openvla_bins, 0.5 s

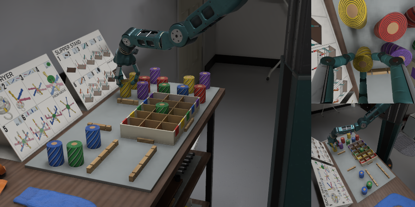R -138 -97 1919, -1 89 45, 50 40 -77, 48, tips 0 -33 152, 28 16 152, -28 16 152. Base. Camera 729, -2 -92 -39

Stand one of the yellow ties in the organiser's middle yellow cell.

129 108 114 128 128 128 51 128 134 126 118 123 125 137 123 125 128 128 128
